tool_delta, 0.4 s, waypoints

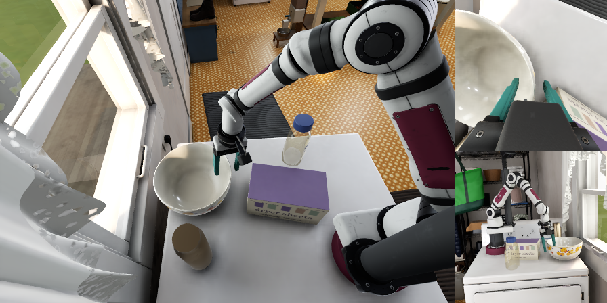R -30 553 344, -12 99 -4, 95 13 29, 52. Camera 1539, -4 80 59, 100 5 0

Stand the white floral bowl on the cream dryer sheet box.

R500500500501501500460
